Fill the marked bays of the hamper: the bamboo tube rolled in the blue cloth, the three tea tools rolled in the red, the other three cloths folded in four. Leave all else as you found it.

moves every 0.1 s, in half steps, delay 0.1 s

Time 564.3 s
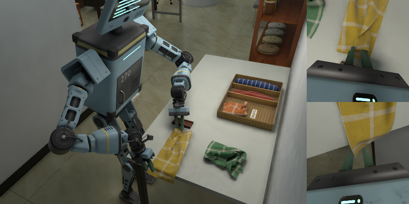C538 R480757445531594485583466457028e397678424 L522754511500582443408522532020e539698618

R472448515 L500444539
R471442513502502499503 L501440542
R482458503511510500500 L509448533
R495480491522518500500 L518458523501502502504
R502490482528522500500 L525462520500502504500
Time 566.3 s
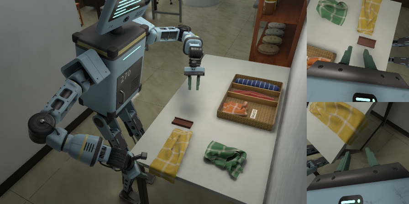C538 R474742431538586534540518410045e385660422 L545711548490581442408515536035e540668656

R499506498513508501503
R500512496528516500504
R500518496532518500500
R500518496532518500500
R502518495534520500500
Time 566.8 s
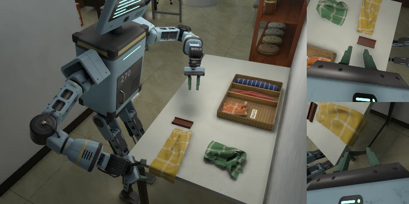C538 R473744430541579545530535411049e386664422 L545711547490581442408515536035e540668656

R503520497533520498505
R506524498532518498500
R506526498532518500500
R508528499532520500500
R510528503532518500504e519538505
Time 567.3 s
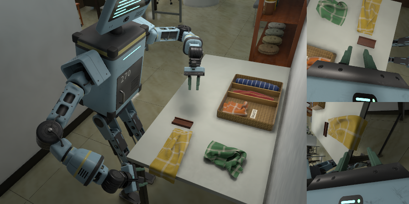C538 R475750429551562559515561422054e390673424 L545711547490581442408515536035e540668656

R513528506532518500500e521542509 Le504492499
R515526505532518500503e517552515
R516526507532520500500e511560524 L502498499
R514526509532520500500e509564529
R515522511532518498500e508562531
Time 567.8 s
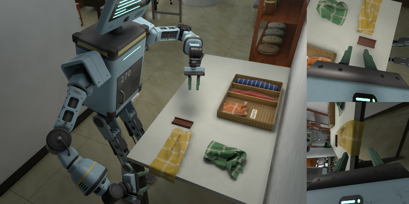C538 R478758431562544565502582443061e394687428 L545711547490581442408515536035e540666656

R517520511534518500504e509562533
R517516511534520500500e507558536
R515514511532520500500e504556539
R514510509532518498500e505552541
R511512511532518500505e506552543
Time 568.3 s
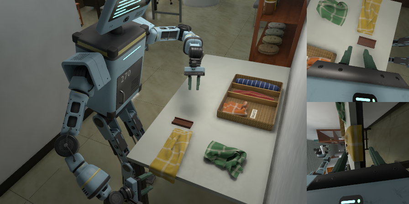C538 R482762433574524563495595470065e396703438 L545711547490581442408515536035e540667656

R512510508534520500500e504548543
R511508506532518498500e505542541
R507508506519510499500e504526526
R503500501506504500500e500508511
hold
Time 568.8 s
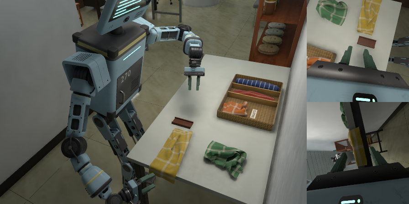C538 R485764435582509556493600495070e397711446 L545711547490581442408515536035e540667656

hold
R510500509503500497500
R520500518505500492500e519524522
R525500520505500490500e527530530
R523502521505500492500e527528530
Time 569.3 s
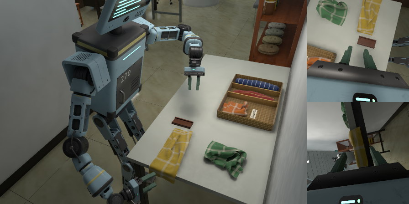C538 R487764438582504556496600498070e400715450 L545711547490581442408515536035e540667656

R523500521504500494500e520522524
R524502523e513520523
R526498522
R524498523
R524500523
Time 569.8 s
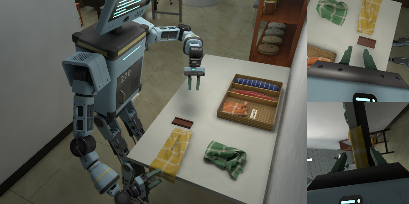C538 R493764443583500556500600500070e403719455 L545711547490581442408515536035e540667656

R523502521
R516500513
hold
hold
hold
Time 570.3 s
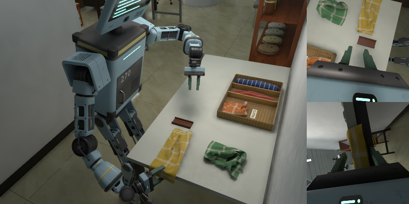C538 R497764447583500556500600500070e404720457 L545711547490581442408515536035e540667656

R497496499500500500495
R500494500500500500490
R500494500
R499494498500500500495
R497494493
R493494488500500500497
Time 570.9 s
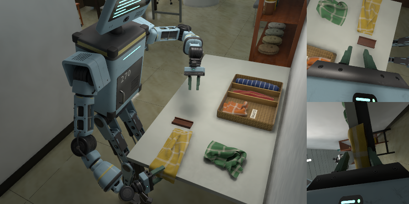C538 R497763446583500556500600500055e403720456 L545711547490581442408515536035e540667656

R492494486
R493496488
R496496489
R496496489500500500493
R496496491
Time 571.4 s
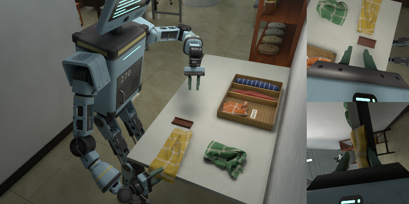C538 R495762443583500556500600500046e403719455 L545711547490581442408515536035e540667656

R496496495500500500495
R496494495
R498494494500500500493
R499494496
R499494496500500500493
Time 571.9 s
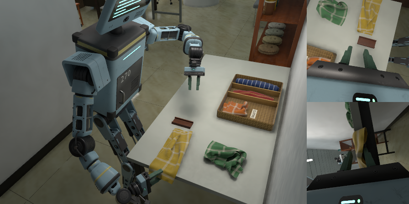C538 R495760441583500556500600500033e402718454 L545711547490581442408515536035e540667656

R497496497
R499496496
R499496498
hold
hold
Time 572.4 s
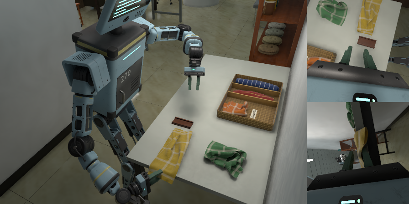C538 R494759441583501556500600500026e401718454 L545711547490581442408515536035e540667656

hold
R500502500500500500492
R500504500500500500484
R500506500
R500506500500500500495
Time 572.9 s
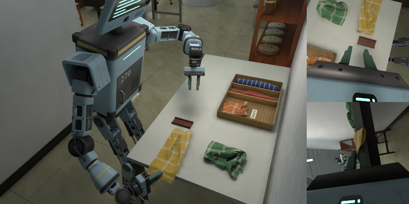C538 R494760441583501556500600500010e402718454 L545711547490581442408515536035e540667656

R500506500500500500495
R501504502
hold
R500502500
hold
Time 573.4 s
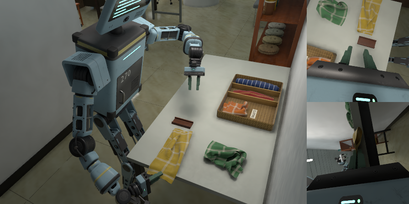C538 R494761441583501556500600500002e403718454 L545711547490581442408515536035e540667656

hold
hold
R501488502
R501476504
R501470504494500502500
R501470504490500506500
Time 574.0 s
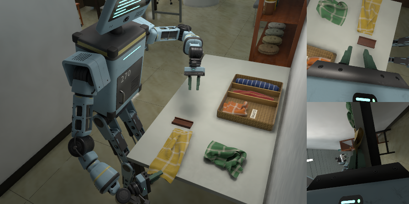C538 R495758441583501556499600499002e399717453 L545711547490581442408515536035e540667656

R503470507486500508500
R503470507484500508500
R505468509484500508500
R505466509486500508500e469470476
R506464510486500508500
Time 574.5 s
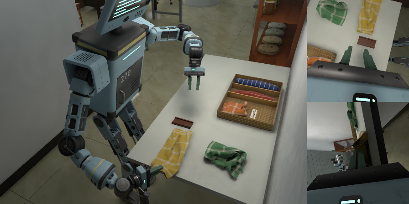C538 R496749443582515555492599485002e390711449 L545711547490581442408515536035e540667656

R506462510486500508500
R507460512483500507500
R507460512483500507500
R510456513486500508500
R510456513486500508500
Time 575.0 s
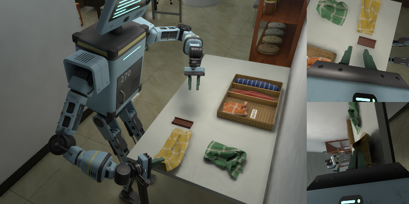C538 R498739446581528552486595471002e384701442 L545711547490581442408515536035e540667656

R510454513484500508500
R510450513484500508500
R511448513486500508500
R511446513486500508500
R511446513484502508500
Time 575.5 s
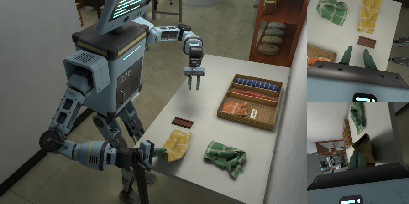C538 R501726450578541547479588458002e383686431 L545711547490581442408515536035e540667656

R511444511483502507500
R511444511485500506500
R513442510486500508500
R513442510484500508500
R512442508484500508500
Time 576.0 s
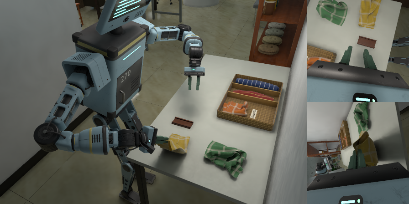C538 R504710453575553539473580446002e387673424 L545711547490581442408515536035e540667656

R509442507486500508500
R508442505486500508500
R508444505484500508500
R510444505484500508500
R510444503486500508500
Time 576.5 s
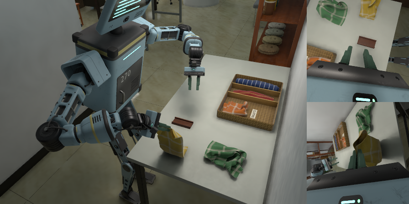C538 R507695454571563530467568435002e394672422 L545711547490581442408515536035e540667656

R507446502486500508500
R506450498484500508500
R506452498484500508500
R506454498484500508500
R505456496484498508500
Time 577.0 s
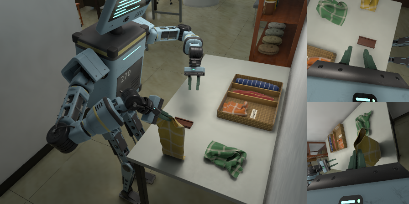C538 R509681454566572520462556426002e407672420 L545711547490581442408515536035e540667656

R504458494484500508500
R502460495486500508500
R502462495486500508500
R502464495484500508500
R502466495483500507500
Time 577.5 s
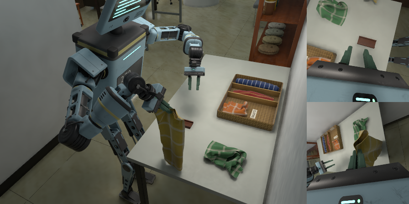C538 R509670452561579510458542419002e419668419 L545711547490581442408515536035e540667656

R502468493483500507500
R501470491484500508500
R501470491484500508500
R502472493484500508500
R502474493486500508500e522466500
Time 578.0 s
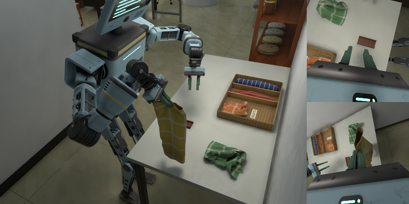C538 R510662450555584497456526414002e429662419 L545711547490581442408515536035e540667656

R500484496491502504500e508472499
hold
hold
R500498500
R500498500
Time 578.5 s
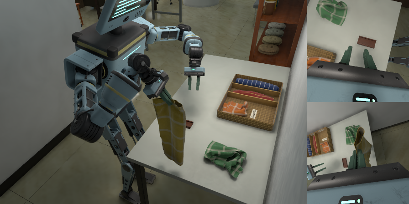C538 R510659449553585492454520413002e430658419 L545711547490581442408515536035e540667656

hold
hold
hold
R500498500 L500498500
hold
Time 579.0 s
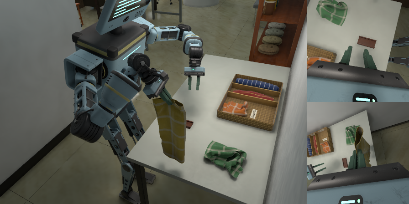C538 R510659449553585492454521413002e430658419 L545711547490581442408515536035e540667656

Re509506496 L500498500e506508500
R500498500e515510494 Le508516499
Re521514494 Le511520500
Re521512494 L502490499e511514500
R498498501500498500500e524518495 Le513520499
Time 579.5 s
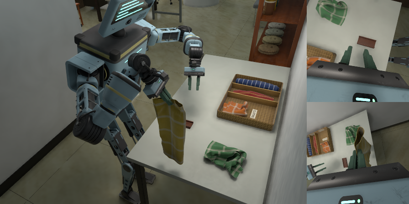C538 R510659449553585492454521413002e434661418 L545711547490581442408515536035e542670656

Re528518494 Le513524499
Re530518495 Le514528497
Re533520496 Le514530497
Re533518498 Le513532495
Re533520498 Le515534494
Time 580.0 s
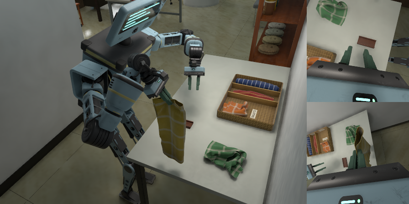C538 R510659449553585493455521413002e442666416 L545711547490581442408515536035e546678656

Re527514498 Le515534494
Re518506497 Le514536492
R498498501e507500497 Le514534492
Re504500499 Le515534490
Re502500499 L499500498e515534490
